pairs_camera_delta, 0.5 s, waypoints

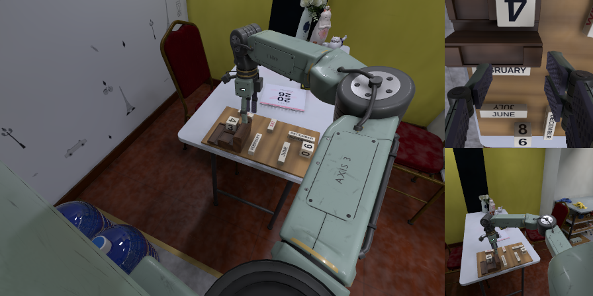R 90 -124 737, 10 68 72, 40 -69 60, 54. Base. Head 33 49. Camera 1325, 0 -66 -75

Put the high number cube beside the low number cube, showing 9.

position x=+146 y=+62 z=-21 rotation rx=+13.1 ry=-23.5 rz=+20.4 | base forward=+0 left=+0 turn_left=+0.0 | head pan=+0.1 tilt=+0.0
